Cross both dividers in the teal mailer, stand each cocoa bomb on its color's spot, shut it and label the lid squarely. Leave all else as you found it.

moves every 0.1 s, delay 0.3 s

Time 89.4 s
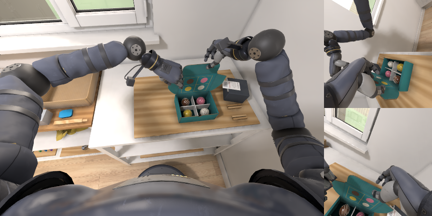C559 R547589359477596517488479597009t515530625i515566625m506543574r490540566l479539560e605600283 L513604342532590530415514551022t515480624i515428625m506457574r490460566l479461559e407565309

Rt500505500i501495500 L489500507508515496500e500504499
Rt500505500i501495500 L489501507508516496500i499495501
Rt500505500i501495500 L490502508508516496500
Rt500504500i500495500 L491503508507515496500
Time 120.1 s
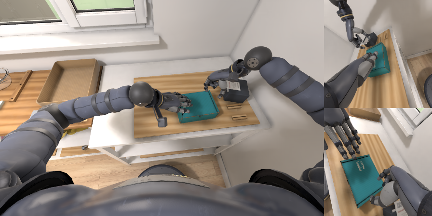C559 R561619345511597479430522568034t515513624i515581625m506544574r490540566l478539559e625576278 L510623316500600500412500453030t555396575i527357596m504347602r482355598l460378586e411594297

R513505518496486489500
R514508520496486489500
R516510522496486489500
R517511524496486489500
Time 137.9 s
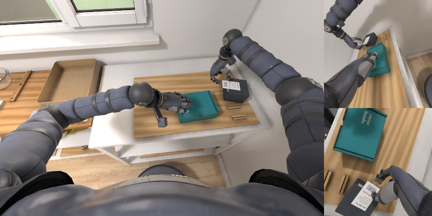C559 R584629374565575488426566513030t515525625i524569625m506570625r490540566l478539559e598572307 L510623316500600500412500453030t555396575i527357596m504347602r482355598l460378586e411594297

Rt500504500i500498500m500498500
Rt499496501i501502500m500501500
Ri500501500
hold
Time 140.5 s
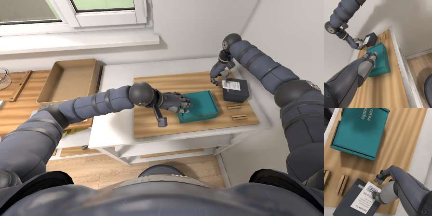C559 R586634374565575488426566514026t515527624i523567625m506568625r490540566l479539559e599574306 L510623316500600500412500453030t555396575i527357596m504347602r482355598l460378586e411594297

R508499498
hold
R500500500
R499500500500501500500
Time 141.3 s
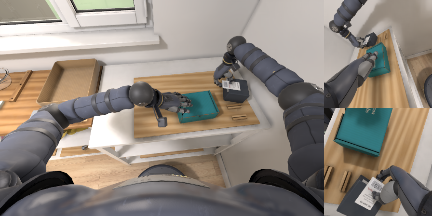C559 R591635373564576488426566514026t515527624i523567625m506568625r490540566l479539559e601575304 L510623316500600500412500453030t555396575i527357596m504347602r482355598l460378586e411594297

R499497501t500505500i500495500m500496500
R499496501t500504500i500495500m500496500
Rt500504500i500495500m500496500
R500497500t500504500i500494500m500496500
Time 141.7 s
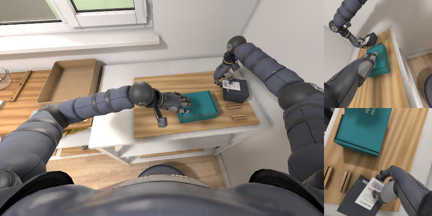C559 R591635373564576488426566514019t515530624i524564626m506565625r490540566l479539559e601575304 L510623316500600500412500453030t555396575i527357596m504347602r482355598l460378586e411594297

R500497500t500504500i500494500m500496500
R499496500t500504500i500494500m500496500
R499496500t500504500i500494499m500496500
R500493500t500505500m500496500
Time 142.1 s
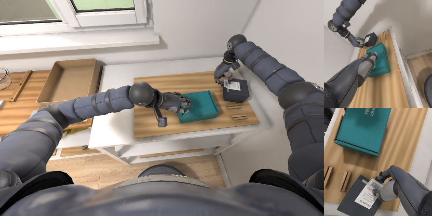C559 R590634373564576488426566514009t515535624i524558626m506560625r490540566l479539559e601574305 L510623316500600500412500453030t555396575i527357596m504347602r482355598l460378586e411594297

R500487500t500505500i500499500m500496500e503493501
R500481500t500499500m500495500e504489502
R500475500t500505498i499497499m500499499
R500471500t501510496i498494497m500498498r500500498l500500498
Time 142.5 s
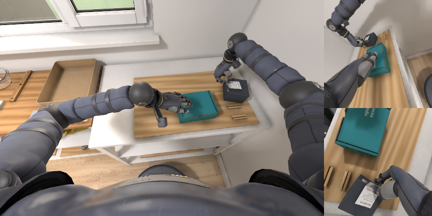C559 R590632373564576488426566514000t515539625i524551625m506555625r490540566l479539559e601573305 L510623316500600500412500453030t555396575i527357596m504347602r482355598l460378586e411594297

R500468501500501500500t502516494i498492497m500497497r500500497
R500467500499504500500m500495497r500500497l501500497
R498469499498510501500r500500497
R496474498497515501500i498493497r500500497l501501498
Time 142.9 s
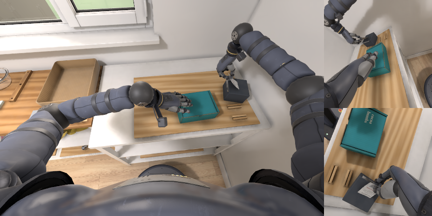C559 R590621374564576488426566514000t515540624i524551625m506554625r490540566l479539559e603568305 L510623316500600500412500453030t555396575i527357596m504347602r482355598l460378586e411594297

R494482496497518501500r500500497l500500498
R493489494498519501500r500500497l500500498
R490495490498519500500
R487498488498518499500r500501497l500501498
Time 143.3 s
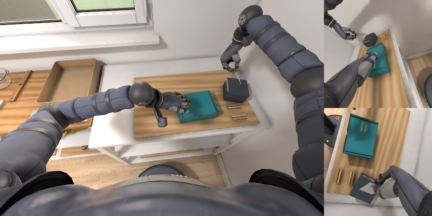C559 R589608373561576478428565523000t515541624i524550625m507554624r490540562l479540556e602563307 L510623316500600500412500453030t555396575i527357596m504347602r482355598l460378586e411594297

R485500486499518498500
R483501485499518498500
R481503485499519498500r499501499l500501498e504504496
R479505485499519498500e505500496
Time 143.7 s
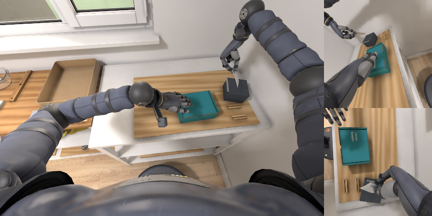C559 R585605368552575460436566540000t515541624i524551625m507554624r490540559l479540553e602563308 L510623316500600500412500453030t555396575i527357596m504347602r482355598l460378586e411594297

R477507484498519499500e504500497
R475509484497518499500r500502499e501504498
R472513484497518499500
R469515483497519499500e498507500 L501501500
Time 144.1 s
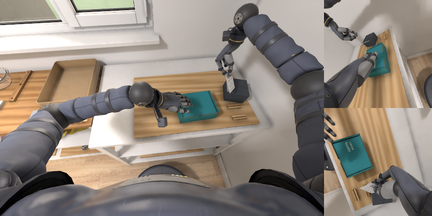C559 R576607361542573446452568555000t515541624i524551625m507554624r490541557l478541551e604565306 L510623316500600500412500453030t555396575i527357596m504347602r482355598l460378586e411594297

R466517483498519498500e497504501 L510510498
R465517483498518497500e493507503 L519520496
R469516486498515497500 L522524496t501500500
R477512489498511497500 L519521497
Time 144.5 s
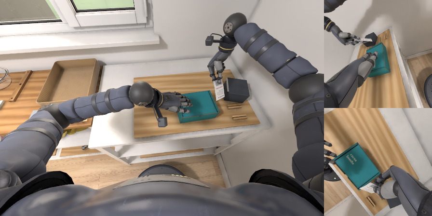C559 R564612353526570433469571563000t515541624i524551625m507554624r490543556l478542551e604567305 L510623316500600500412500453030t555396575i527357596m504347602r482355598l460378586e411594297

R488507494499506498500 L511512498
hold
R499499500
hold
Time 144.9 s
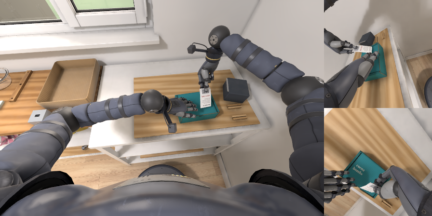C559 R551618347514567427487574566000t515541624i524551625m507554624r490543556l478542551e600571306 L518632315500600500412499453030t556396575i527357596m504347602r482355597l460378586e418600296

hold
hold
R501506499503503497500 L500500500
R501512498506506494500
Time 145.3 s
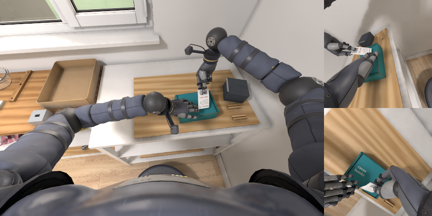C559 R549619347513567427489574566000t515541624i524551625m507554624r490543556l478542551e600571307 L519633315500600500412500453030t556396575i527357596m504347602r482355597l460378586e419600296

R501514499507506494500
R500513502506504496500
R499511505505502498500
R498511507504500500500 L502501501
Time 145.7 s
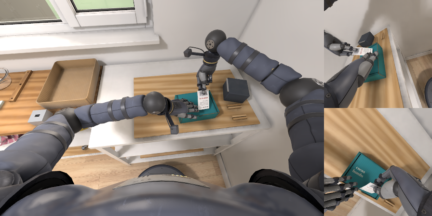C559 R550621346513569429495572569000t515541624i524551625m507554624r490543556l478542551e601572306 L519633315500600500412500453030t556396575i527357596m504347602r482355597l460378586e419600296

R499511505504500501500 L510505505
R499511503504500501500 L520510509
R500510502504500500500 L524513510
R501509502504500500500 L521515509
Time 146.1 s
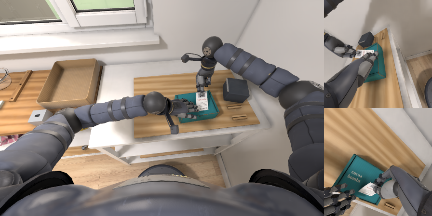C559 R549626348513574434500566575000t515541624i524551625m507554624r490543556l478542551e601574305 L519633315500600500412500453030t556396575i527357596m504347602r482355597l460378586e419600296

R500506501 L512515505501500499500
L503515501
L498514499
L497512500
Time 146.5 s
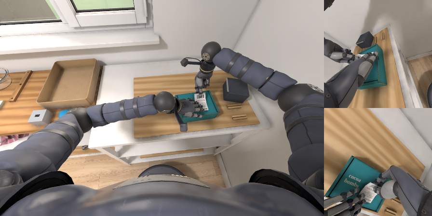C559 R549631350512578439499562579000t515541624i524551625m507554624r490543556l478542551e601576304 L528638319500600500412499453030t556396575i527357596m504347602r482355597l460378586e427602298

L498508500
L499505500499500501500m500503503
Lm500503504
Lr500502502
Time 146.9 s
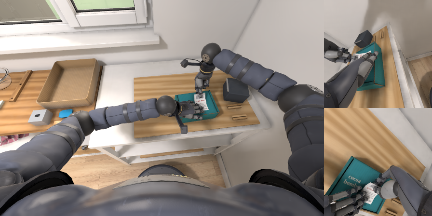C559 R549632350512578439499561579000t515541624i524551625m507554624r490543556l478542551e602576304 L529644320501600501412502453031t556396575i527357596m504344599r482354597l460378586e428604296

Rt502510497i498494498m499497499
Rt501503499i499498499m500499499 Lm500505506
Rt500499500i500501500m500501500 L499504500m500505506r500502503
Rt500498500i500502500m500502500 Lm500506507
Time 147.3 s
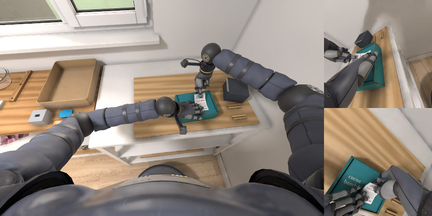C559 R549632350512578439499561579000t515541624i524551625m507554624r490543556l478542551e602576304 L529644320502600502412503453031t556396575i527357596m504344598r482354596l460378586e427605295

R500500502t500497500i500504500m500503500 L499504500m500507508r500503503
R499500508t500496500i500505500m500504500 Lr500501501
R498499515t500493500i501512501m500507500r500498504l500499504 Lm500507508r500502502
R497497520i501511500m500507500r500499503l500499503 Lm502508509r500502502
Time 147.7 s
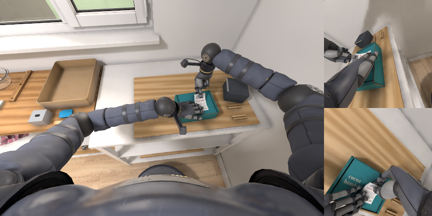C559 R549632350512578439499561579000t515540624i523552625m507555625r490543556l478542551e602576304 L529644320503600502412503453031t556396575i527357596m504344599r482354597l460378586e427605295

R497493523i500510499r500498506l501498505
R496483528i500507499r500499504l500500503 Li500501502m504509509
R499474530t500499500r500500504l500500503 L499503498i500500501m504509509
R513469520i500501500m500498500r500500502l500500503 L501497499m505509510
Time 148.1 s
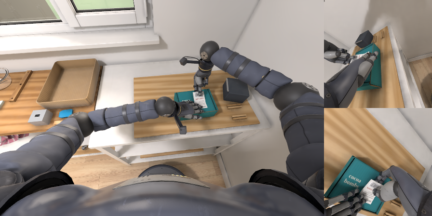C559 R548632354513578439499562579014t515533624i524561626m507563625r490542559l478541553e598576306 L529644320503600502412503452031t556396575i527356596m501345599r482355598l460378586e427605295

R530468505i500499500r500500502l500500502e517481497 L502492498
R541473491i500498500r500500502e532484486 L501499495m504508509r500499500
R545479483i500497501r500500502l501500501 L500508493r500499499
R547485481i500497501 L500505496m503505505r500499499
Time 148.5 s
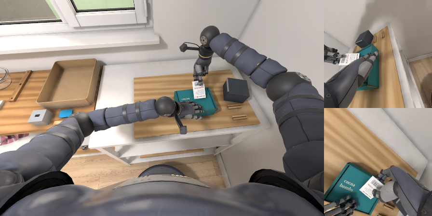C559 R550622365512578439499562579019t515532624i524567625m507565625r490541564l478540557e593570311 L529644320502600501412503452030t556396575i527356597m503347601r482356599l460378586e428604295

R546490484i500497501r500499501 L501497500m504506506
R539494488l500499501 L501495506m505506505r500501500
R530497492i500498500 L500499510m503505505
R516499495 L497506507m501503502r500501500
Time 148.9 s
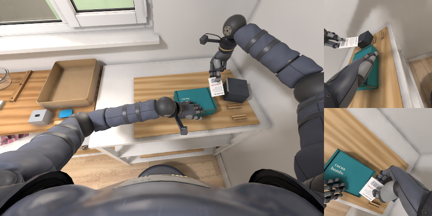C559 R568612360512579440499561579017t515532624i524564625m507563625r490541566l479540559e607565304 L529643319502600502412503452029t556396575i527356597m503348604r482357600l460378586e428605295

L495511503m499501501r500495494e497498501
R499500501 L497505502m499501501
L500497505m498502502r499495493
L501495511m497502502
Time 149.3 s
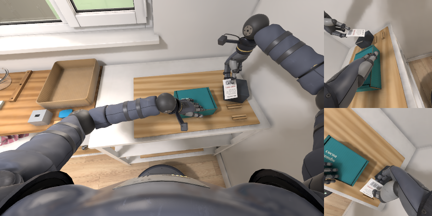C559 R581611356512579439499561579016t515531624i524562626m507563625r490540566l478539560e615564297 L529642322502600501412502453028t556396575i527356597m509351607r483361604l460378586e428604297

L499498513r499497496
Ri500500499 L496505508m496499499r500501500
L495510503m496499499
L498504502m495500500r500497496
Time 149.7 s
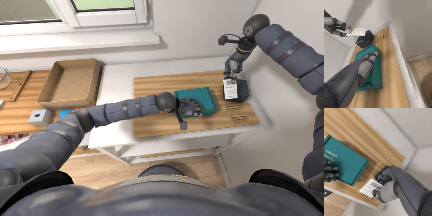C559 R581611356512578439499561579016t515531624i524562626m507563625r490540566l478539560e615564297 L529642324501600501412501453028t556396575i527356597m509350605r482357601l460378586e428602298

Ri500501500 L500496504m494502502r500497495
R501501501 L500495509m495502503r499497495
L499498513m497501501
L497505508m500499500r500501500
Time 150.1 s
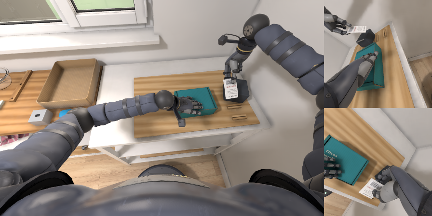C559 R581610356512578439499561579016t515531624i524562625m507563625r490540566l478539560e615564297 L528643326502600501411502454030t556396575i527356597m506347602r483358601l460378586e428602298

L496509502m501499499r500498497
Ri500500501 L498503501m501500500r500497496
L501496503r499497496
L501495509m501505505
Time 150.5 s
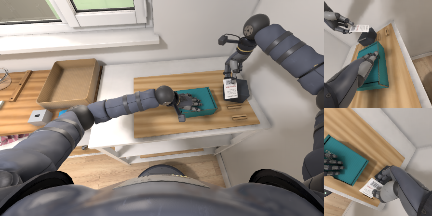C559 R581611356512578439499561579016t515531624i524562625m507563625r490540566l478539560e615564297 L527643330501600500412501453030t556396575i527356597m503347602r483358601l460378586e428600299

L499498513m500499498r500501500
L496506509r500498497
L495511503m498496494r500501501
L498504501m498498496r500496494
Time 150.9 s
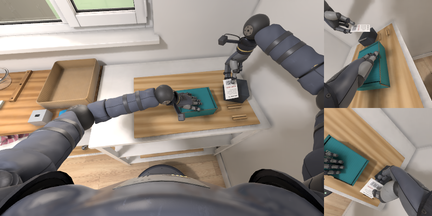C559 R581611356512578439499561579016t515531624i524562626m507563625r490540566l478539560e615564297 L527642331501600501412501453028t556396575i527356597m505349606r482357601l460378586e428600300

L501496503m497499497r499496495
L501495509m497503502r499496494
Ri500500499 L499498512m497499496r500501500
L496506508m499498496r500501500
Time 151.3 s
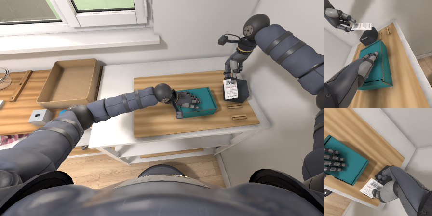C559 R581610356512578439499561579016t515531624i524562626m507563625r490540566l478539560e615564297 L527643334502600501411502454030t556396575i527356597m506347603r483358602l460378586e428600300

L495509502r500497496
L495495499m500499497
L494479499m500500499r498497495
L484467499m501500501r499501500
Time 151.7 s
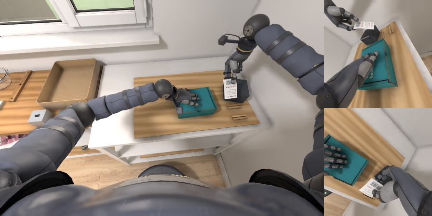C559 R581611356512578439499561579016t515531624i524562625m507563625r490540566l478539560e615564297 L526642337501600501412501453029t556396575i527356597m503347602r483359603l460378586e428598301

L471464496r499498496
L460465493m501501502r500501501e462481499
Ri500500501 L457467492r500496495
L463473493
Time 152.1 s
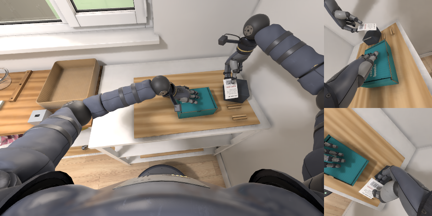C559 R581611356512578439499561579016t515531624i524562625m507563625r490540566l478539560e615564296 L522635337501600500412501453030t556396575i527356597m504346599r482358601l460378586e424596302

L472480495
L485490498
L496497499
hold
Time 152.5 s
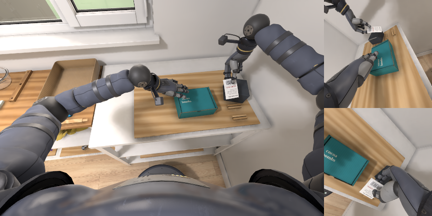C559 R581610356512578439499561579016t515531624i524563626m507563625r490540566l478539560e615564297 L506621334501600501412501453030t556396575i527356597m505347601r483359602l460378586e409588300

hold
L500500500
Rt500503500i500499499m500497500 L501501499
Rt500504500m500496500 L509508493
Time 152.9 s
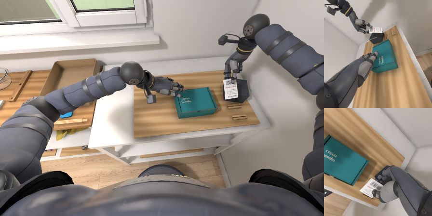C559 R581611356512578439499561579016t515531624i524562626m507563625r490540566l478539560e615564297 L502619333501600500412501453030t556396575i527356597m505347602r483358602l460378586e405587299

Rt500504500i500499500m500496500 L518517487500501500500
Rt500504500i500501500m500496500 L526525481
R498501500t500504500m500496500 L530527479500501500500
R488503499500501501500t500504500i500501500m500496500 L527524480
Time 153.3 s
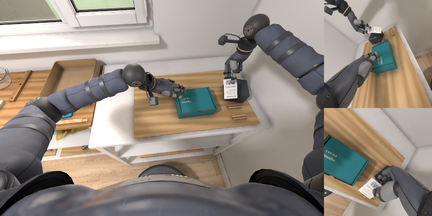C559 R581611356512578439499561579011t515534624i524561625m507560625r490540566l478539560e615564297 L505621331500600500412500453030t556396575i527356597m505347602r483358602l460378586e407588299

R475506498500502501500t500504500m500495500 L520518485500501500500
R463508498501502501500t500504500i500501500m500495500 L510510492500501500500
R455509498501502502500m500498500e485506512
R453510498500502502500t500503499i500498500m499500499r500500499l501500499
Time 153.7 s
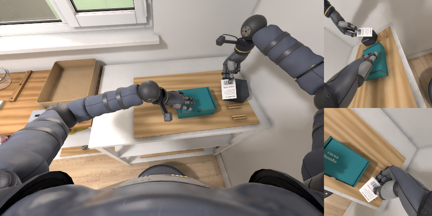C559 R577612356511579439499561579005t515539624i524562625m507555625r490540566l478539560e614564297 L516631323500600500411500454030t556396575i527356597m505347602r483358602l460378586e415596298

R455510497500502502500m499500499r500500497l501500497
R463508497501502501500t500504499i500496500m500497499
R473505498501502501500m500497499r500500497l500500497
R486502499t500503499r500500497
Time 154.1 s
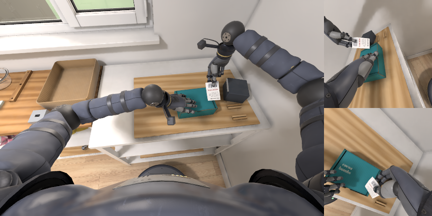C559 R559616354508579439500561579001t515542624i524562625m506553625r490540566l479539559e608568302 L518633322500600500411500455030t556396575i527356597m505347602r483358602l460378586e418597298

R495501500t500504498m500497499l500501498
R500500500t500503499r500501498
Rt500504499l500501499
Rr500501499
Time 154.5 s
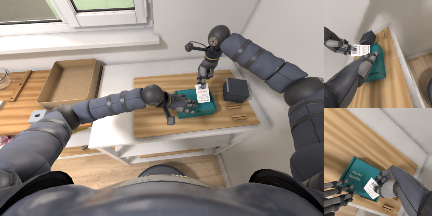C559 R549618354505580440501560580000t515542624i524560625m506552625r490540562l479539556e602570305 L518633322500600500411500455030t556396575i527356597m505347602r483358602l460378586e418597298

hold
R500500500499498503500m499498499
R501501499498494508500
R502502498498492512500
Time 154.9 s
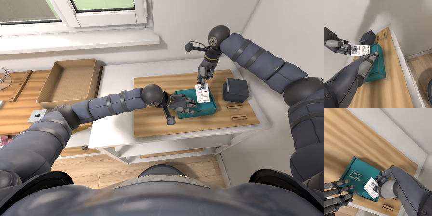C559 R549618354505580440501560580000t515542624i524560625m507552625r490541560l478540555e602570305 L517633322500600500411500455030t556396575i527356597m505347602r483358602l460378586e417597298

R502502498498491514500i500498499m500497499
R502502498497490515500
R501502498497490515500
R501503498497490514500
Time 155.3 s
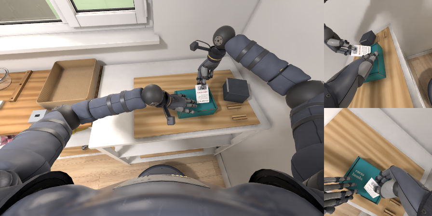C559 R549618353501578438486562578000t515542624i524559625m506552625r490541560l478540555e604572303 L517633322500600500411500455030t556396575i527356597m505347602r483358602l460378586e418597298

R501503498497490514500
R501505498500492512500
R501510498503495508500
R500512500506498504500
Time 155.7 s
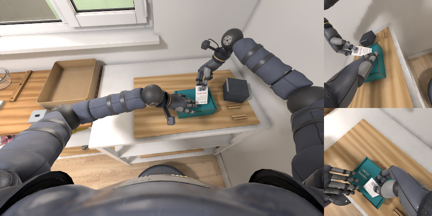C559 R550619352494575434462560571000t515542624i524559625m506552625r490541560l478540555e606575301 L517633322500600500411500455030t556396575i527356597m505347602r483358602l460378586e418597298

R499512503509499503500
R499511505510500502500e508502492
R499511505510501501500
R499511504510500501500 L503501502
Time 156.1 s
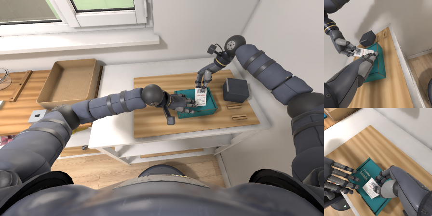C559 R549624352490577438451551571000t515542624i524559625m506552625r490541560l478540555e608578298 L517633322500600500411500455030t556396575i527356597m505347602r483358602l460378586e417597298

R500511503509500501500 L509503504
R500511501508500501500 L514506506
R500509500507500501500 L515507507
R500507500505500501500 L514506507
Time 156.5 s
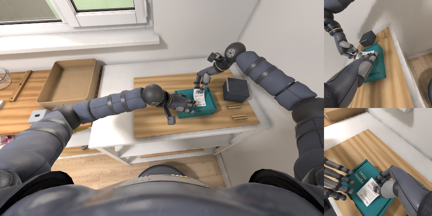C559 R549629355488586450450539577000t515542624i524559625m506552625r490541560l478540555e611579294 L518633323500600500411500455030t556396575i527356597m505347602r483358602l460378586e418597298

L513506507
L510505505
L505502502
hold
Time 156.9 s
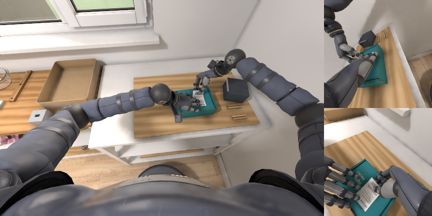C559 R549632355487590457449531580000t515542624i524559625m506552625r490541560l478540555e613581291 L524636326500600500411500455030t556396575i527356597m505347602r483358602l460378586e424598300

hold
L502506500501499500500
L504513501
L503514500
